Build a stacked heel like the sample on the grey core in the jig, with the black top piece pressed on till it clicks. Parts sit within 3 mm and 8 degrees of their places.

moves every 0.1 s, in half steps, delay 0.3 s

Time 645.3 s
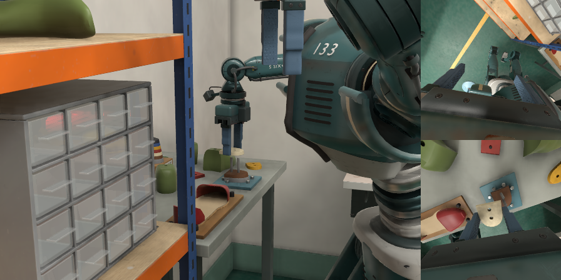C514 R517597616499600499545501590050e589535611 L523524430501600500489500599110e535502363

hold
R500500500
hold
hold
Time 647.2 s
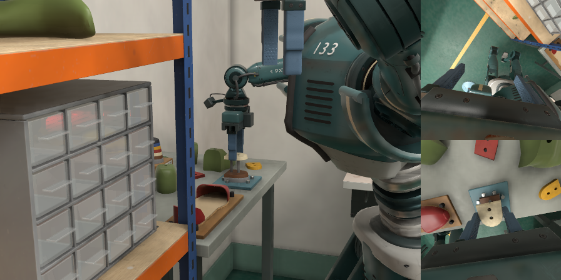C514 R517603623500600500533500594050e590534610 L523524430501600500489500599110e535502363

R500514500e498506501
R500526500e496510501
R500528500
R500526500
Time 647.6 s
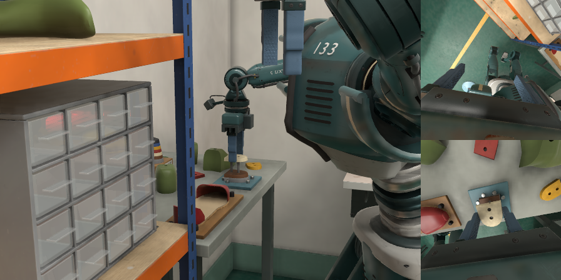C514 R517604623500600500533500594050e590534610 L523524430501600500489500599110e535502363

R500522500
R500518500
R500514500
R500510500
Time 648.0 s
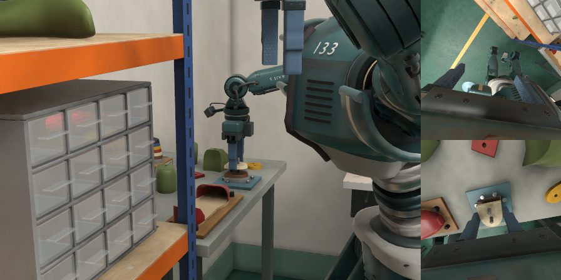C514 R517610623500600500533500594050e589536611 L523524430501600500489500599110e535502363

R500506500
hold
hold
R500504500500500500521
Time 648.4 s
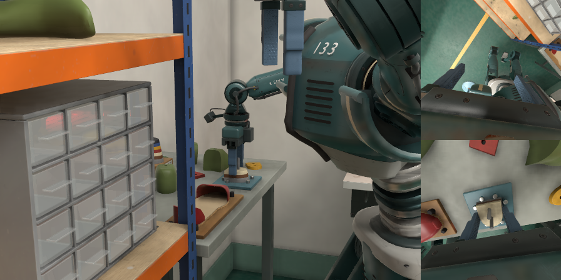C514 R517613623500600500533500594050e588536611 L523524430501600500489500599110e535502363

hold
hold
hold
hold
hold
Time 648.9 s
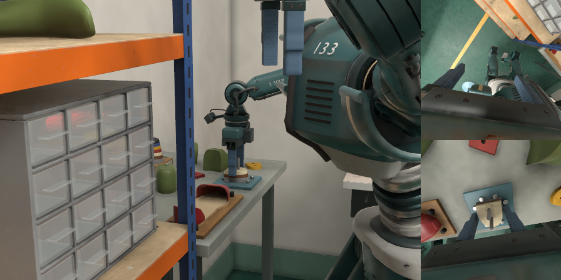C514 R517613623500600500533500594063e588536611 L523524430501600500489500599110e535502363

R500486500
R500462500e507502496
R490438508500510500500e504498499
R470422518500528500500e484494509
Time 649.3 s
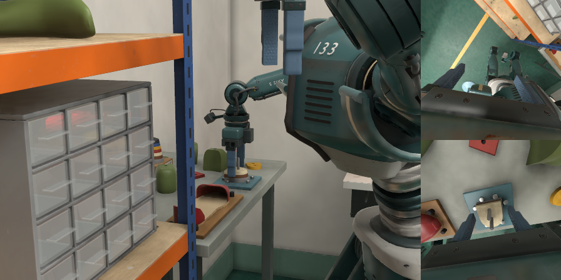C514 R517613623500600500533500594071e588536611 L523524430501600500489500599110e535502363

R444434533499542498500e447498524
R415468549497548499500e416500534
R399498558498546501500e395494534
R399512558500544500500e392496525
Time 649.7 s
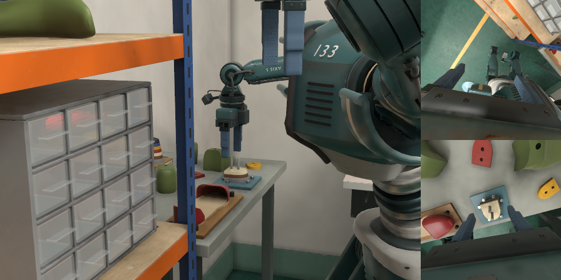C514 R512599626499600500546500589071e587535611 L523524430501600500489500599110e535503363

R420522545502532499500e410496515
R456538527502514499500
R485536511
R497518503
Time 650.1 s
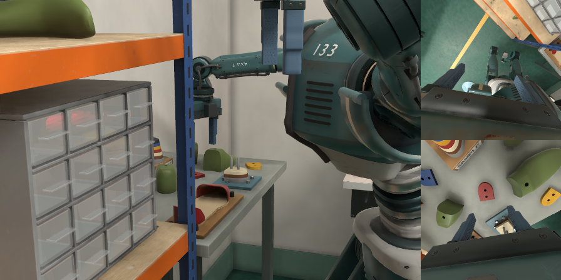C514 R491598638500600499573501568071e566535618 L523524430501600500489500599110e535502363

hold
hold
hold
hold
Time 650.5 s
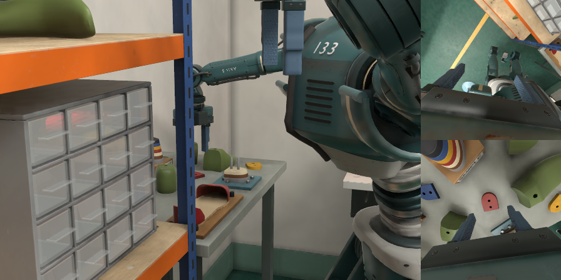C514 R488604640500600499575500566071e558534619 L523524430501600500489500599110e535502363

R497520499
R495542497
R496558499
R497562499
R497552499
R499536498
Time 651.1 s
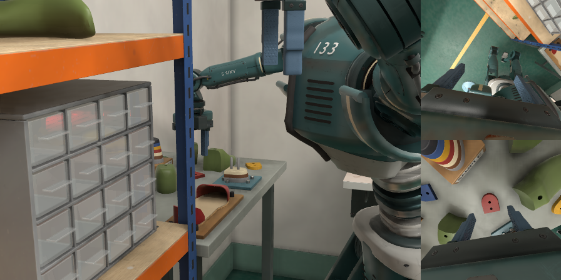C514 R487609640500600500575500566071e557534619 L523524430501600500489500599110e535502363

R500520500
R500508500
hold
hold
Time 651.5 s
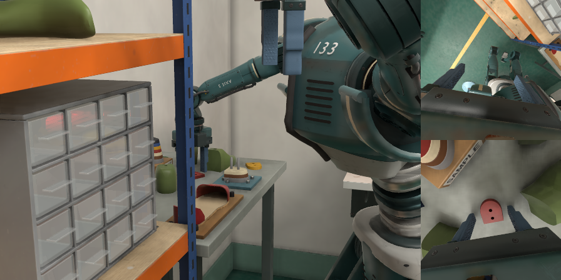C514 R487620639500600500575500566071e552534619 L523524430501600500489500599110e535502363

hold
hold
R500500500500500500464
hold
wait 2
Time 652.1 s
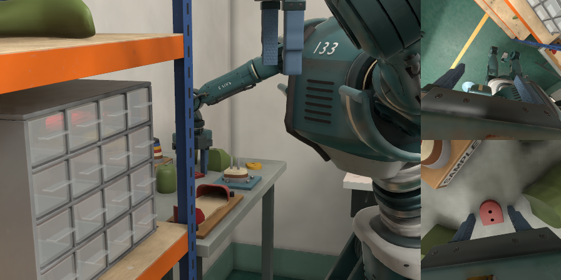C514 R487621639500600500575500566071e552534619 L523524430501600500489500599110e535502363

hold
hold
R500496500
R500476500
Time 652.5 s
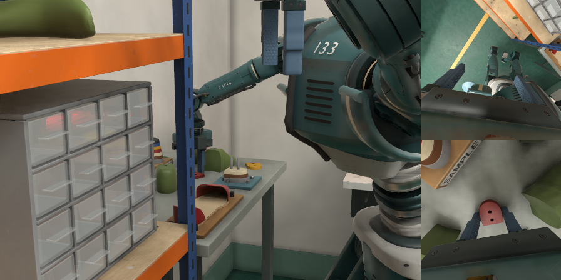C514 R487621639500600500575500566049e552534619 L523524430501600500489500599110e535502363

R500450500
R500420500e529506499
R502404499e529510499
R503418501e521502499
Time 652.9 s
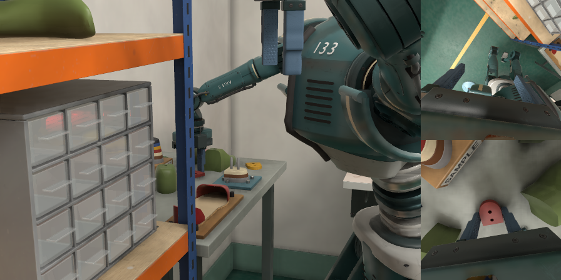C514 R487619639500600500575500566048e553534619 L523524430501600500489500599110e535502363

R503442501e510500499
R502470499e504498501
Re502496499
hold
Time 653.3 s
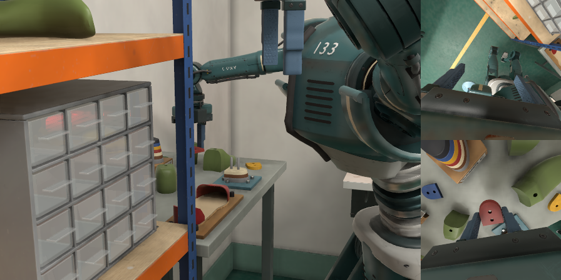C514 R487601639499600500575501566048e559534619 L523524430501600500489500599110e535502363

hold
hold
R498500501
Re498484501 Le500500500
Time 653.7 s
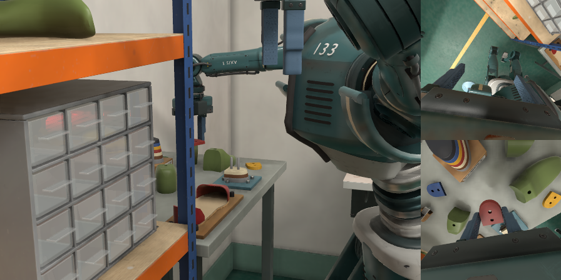C514 R487597639500600500575500566048e559534619 L523524430501600500489500599110e535502363

Re498474501 Le498500501
Re500474500
Re500476500
Re497476499 Le502500499
Re495466497
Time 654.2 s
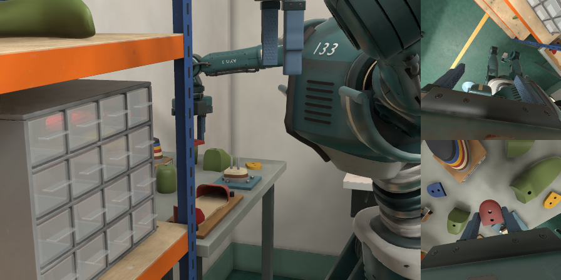C514 R487597640500600500575500566048e559531619 L523524430501600500489500599110e535502363

Re495472497
Re497480499
Re495476497
hold
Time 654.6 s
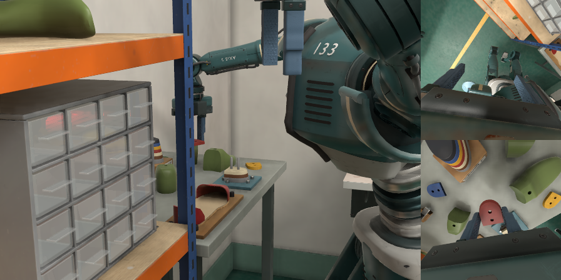C514 R487597639500600500575500566048e558526619 L523524430501600500489500599110e535502363

Re495480497
R498498501501500502500e492470496
Re490470495
Re490474495
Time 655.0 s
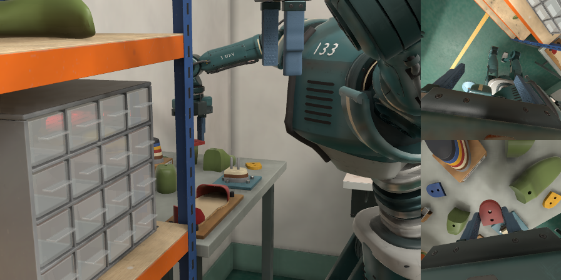C514 R487597639500600500575500566048e556522619 L523524430501600500489500599110e535502363

Re490474495
Re487472494
Re485472492
Re485474492
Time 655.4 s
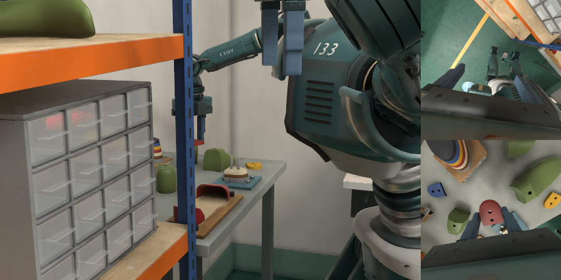C514 R487597639500600500575500566048e554516618 L523524430501600500489500599110e535502363

Re482472491
Re479466488
R500498500e477466487
R504498494500512500500e483470487
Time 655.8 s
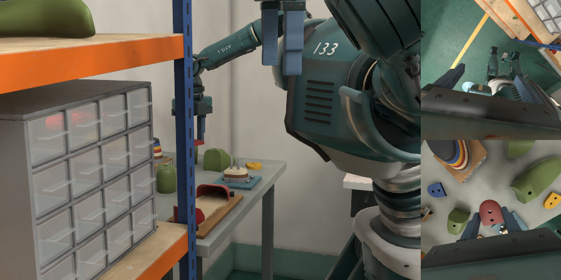C514 R487597639500600500575500566048e551510616 L523524430501600500489500599110e535502363

R515500489500536500500
R523500486498560501500
R521500487498574501500
R519500487499582498500
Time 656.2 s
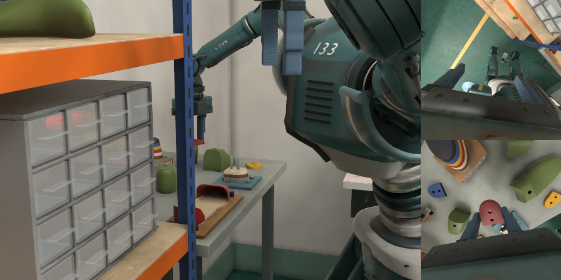C514 R487597639500600500578500563048e547503613 L523524430501600500489500599110e535502363

R517500488499584498500
R517500488498582501500
R517500488498582501500
R517500488499584498500
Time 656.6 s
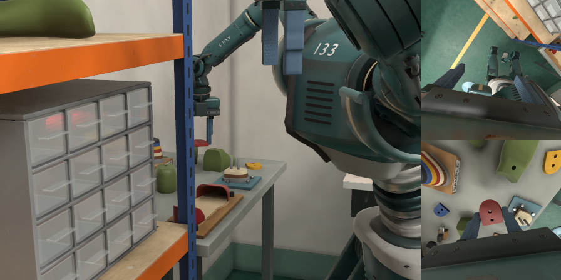C514 R492597636500600500599500514048e546496610 L523524430501600500489500599110e535502363

R517500488499584498500
R517500488498584501500
R518500490498584501500
R518500490500582500500
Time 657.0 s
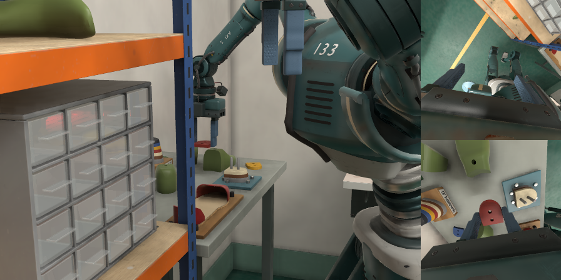C514 R496597633500600500588500452048e543490606 L523524430501600500489500599110e535502363

R517500488500582500500
R517500488498584501500
R517500488498584501500
R518502486497574499500
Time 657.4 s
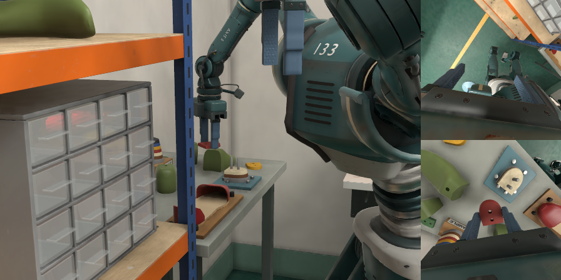C514 R500597631500600500541500409048e538484601 L523524430501600500489500599110e535502363

R520508485497554499500
R517510488500532500500
R509506495500514500500
hold
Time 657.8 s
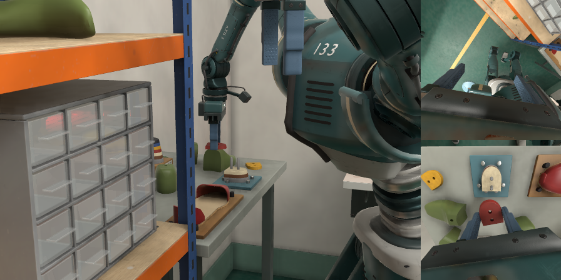C514 R504597628500600500481500402048e533480596 L523524430501600500489500599110e535502363

hold
hold
hold
hold
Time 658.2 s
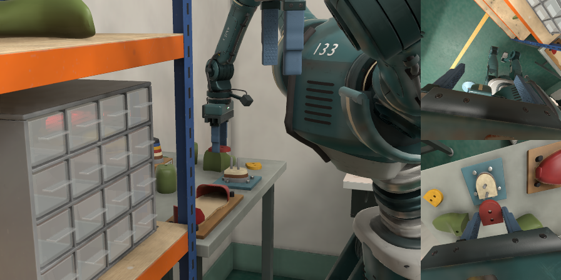C514 R506598627500600500466499406048e532480595 L523524430501600500489500599110e535502363

hold
R510502497
R521504493
R530506490500502500500
R536508488
R532508489
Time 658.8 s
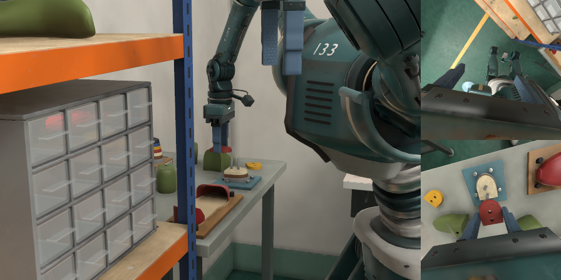C514 R507599626500600500466500406048e532480595 L523524430501600500489500599110e535502363

R527508491
R519508494
R511508496500502500500
R506508498
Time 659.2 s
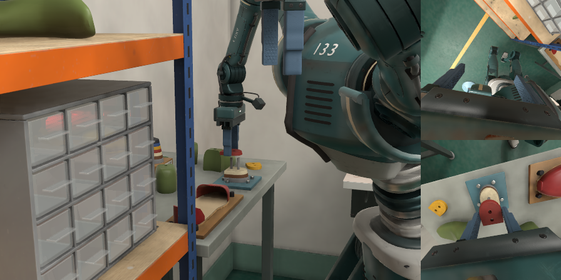C514 R514600624500600500465499406048e535479595 L523524430501600500489500599110e535502363

R502508499
R500510500
R498512501
hold
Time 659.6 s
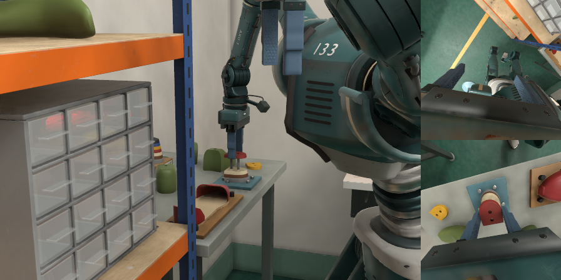C514 R517602623500600500464500407048e536479596 L523524430501600500489500599110e535502363

hold
hold
R500512500
R500526500
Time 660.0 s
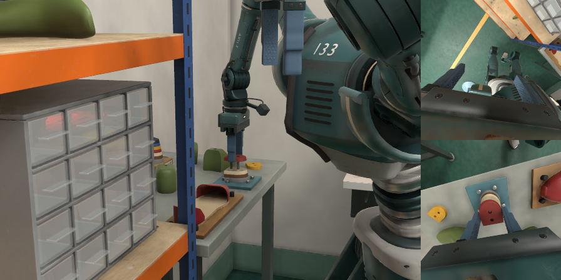C514 R517604623500600499464500407048e535481597 L523524430501600500489500599110e535502363

R500528500
R500524500
R498516501
R498512501
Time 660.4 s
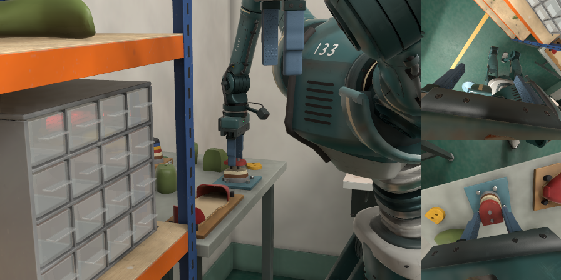C514 R517608623500600499464499407048e534483598 L523524430501600500489500599110e535502363

hold
hold
hold
R498502501501500502520
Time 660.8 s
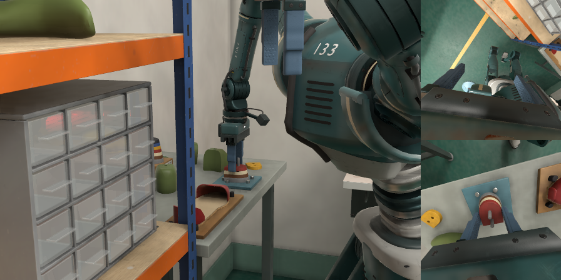C514 R517611623500600500464500407048e532486600 L523524430501600500489500599110e535502363

hold
hold
hold
hold
hold
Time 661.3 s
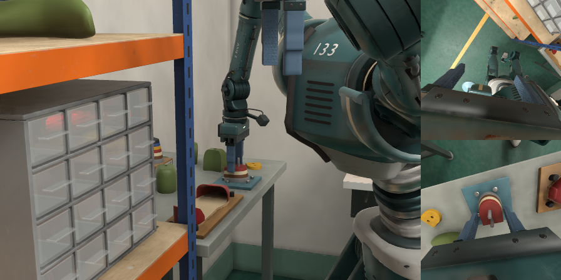C514 R517611623499600500464500407060e532486600 L523524430501600500489500599110e535502363

R502488499
R502468499
R506446513500514500500
R513432534500540500500
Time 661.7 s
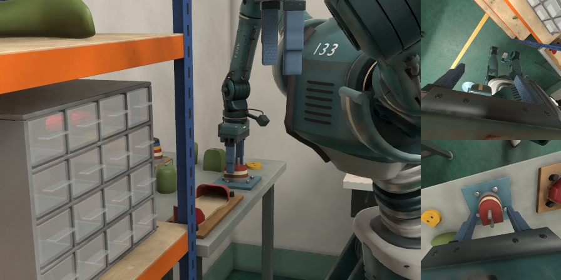C514 R517611623499600500464500407068e533486600 L523524430501600500489500599110e535502363

R524444561499562498500
R537474587497576499500
R544498601498582501500
R545504605500582500500e466546530
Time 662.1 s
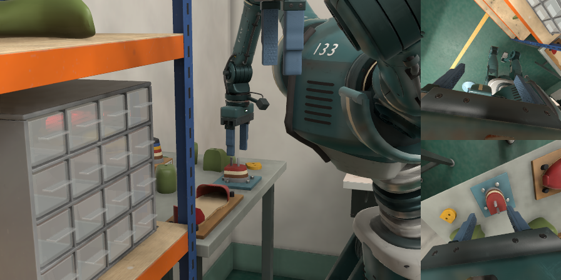C514 R519598628499600501446500416068e536479595 L523524430501600500489500599110e535502363

R542506602499574498500e444558529
R537514595500564500500e452572535
R528528573501544502500e468570531
R515538539502520499500e483556525
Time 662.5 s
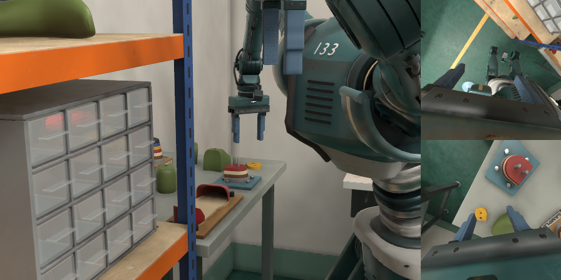C514 R528597651500600500407500463068e533484600 L523524430501600500489500599110e535502363

R504532513e491532511
R501514502e495512504
Re498502501
hold
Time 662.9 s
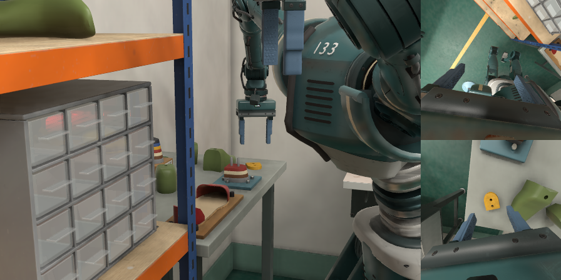C514 R533603664500600500401500489068e526499606 L523524430501600500489500599110e535502363

hold
R500500500
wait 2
R497520499
R497542497
R497558499500502500500
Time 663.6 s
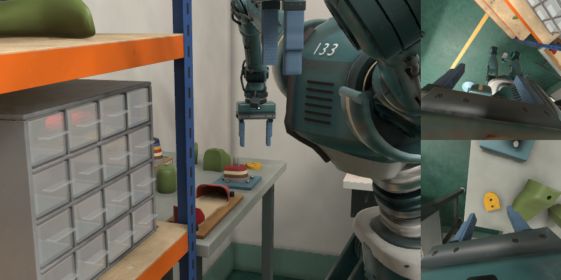C514 R534604664500600500401500489068e525501607 L523524430501600500489500599110e535502363

R497562499
R498552501
R498536501
R500518500
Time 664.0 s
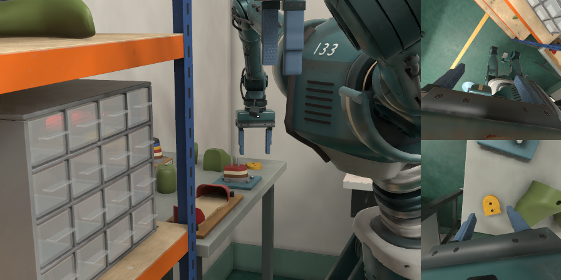C514 R533612663500600500401500489068e526505609 L523524430501600500489500599110e535502363

R499508498
hold
R500502500
hold
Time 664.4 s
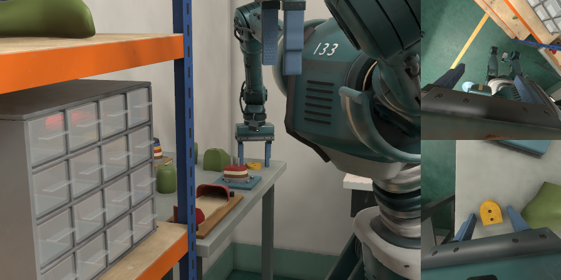C514 R533621663500600500401500490068e527511612 L523524430501600500489500599110e535502363

R500502500499500503500
hold
hold
R500502500500500500465
hold
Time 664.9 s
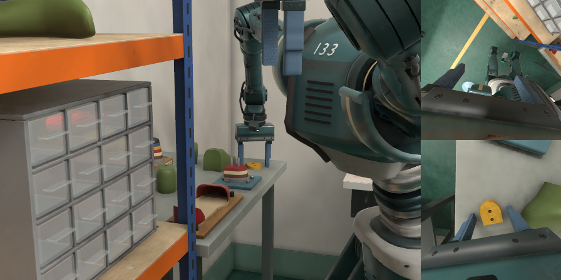C514 R533621663500600500401500489068e528511612 L523524430501600500489500599110e535502363

hold
R496502499
hold
hold
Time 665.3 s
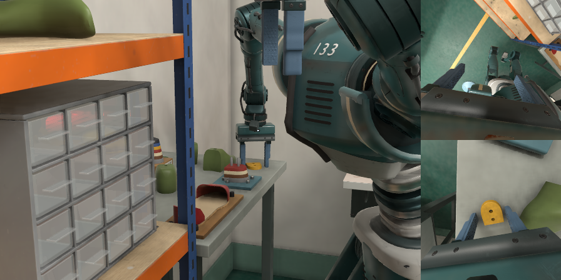C514 R533621663500600500401500490056e528511612 L523524430501600500489500599110e535502363

R496498499
R498478501
R501450502
R502420499
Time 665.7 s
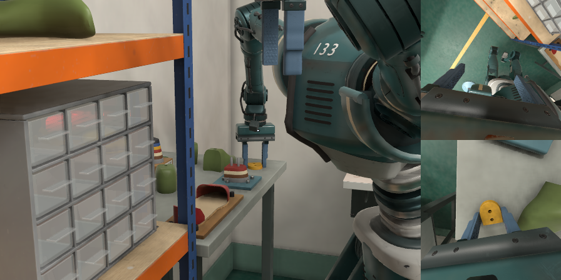C514 R533621663500600500401500490045e527511612 L523524430501600500489500599110e535502363

R502402499
R502416499
R502442499
R500472500
